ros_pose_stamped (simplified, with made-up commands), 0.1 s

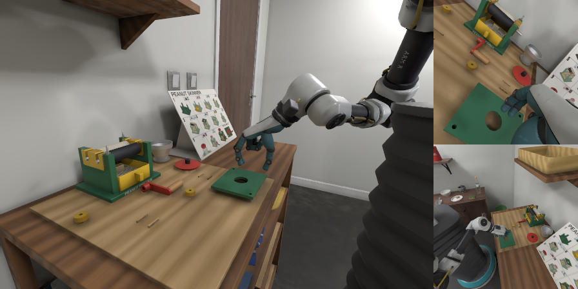R 263 -358 91, 2 -1 -100, 76 -64 2, 54, tips 15 12 125, 23 81 125, 6 81 125, -10 40 66, -21 39 59. Base. Camera 488 129 303, -23 -93 -29, -97 23 2
pose: {position: {x: 0.2627, y: -0.3583, z: 0.0909}, orientation: {x: 0.907, y: 0.421, z: 0.006, w: 0.011}}
gripper: {position: 0.0538}
thumb: {thumb_x: 0.0147, thumb_y: 0.0125, thumb_z: 0.1245}
index: {index_x: 0.0232, index_y: 0.0813, index_z: 0.1253}
middle: {middle_x: 0.0059, middle_y: 0.0814, middle_z: 0.1254}
ring: {ring_x: -0.0096, ring_y: 0.0403, ring_z: 0.0662}
little: {little_x: -0.0210, little_y: 0.0391, little_z: 0.0593}
base: {forward: 0.0000, left: 0.0000, turn_left: 0.000}

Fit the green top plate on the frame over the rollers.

pose: {position: {x: 0.2541, y: -0.3560, z: 0.0890}, orientation: {x: 0.907, y: 0.422, z: 0.002, w: -0.001}}
gripper: {position: 0.0537}
thumb: {thumb_x: 0.0147, thumb_y: 0.0127, thumb_z: 0.1245}
index: {index_x: 0.0232, index_y: 0.0808, index_z: 0.1254}
middle: {middle_x: 0.0058, middle_y: 0.0813, middle_z: 0.1253}
little: {little_x: -0.0216, little_y: 0.0391, little_z: 0.0594}
